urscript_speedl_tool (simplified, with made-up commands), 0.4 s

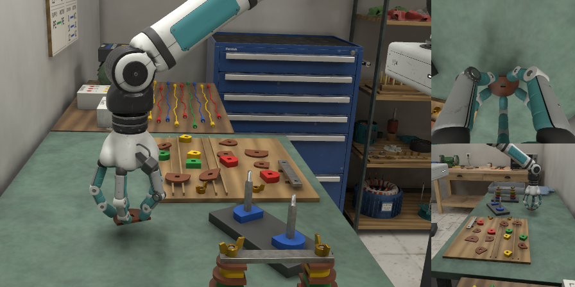R -135 403 850, 0 100 0, -89 -1 46, 44, tips 0 -27 145, 26 -11 145, 19 26 145, -18 25 146, -31 -9 145. Base. Camera 451, 1 31 95, 100 -4 0

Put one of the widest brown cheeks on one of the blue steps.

speedl(in_tool([-0.001, 0.000, -0.020, 0.00, 0.00, 0.00]), a=5)
rq_move(208)
set_thumb([0.000, 0.000, 0.000])
set_index([0.000, 0.000, 0.000])
set_middle([0.000, 0.000, 0.000])
set_ring([0.000, 0.000, 0.000])
set_little([0.000, 0.000, 0.000])
set_base([0.000, 0.000, 0.000])
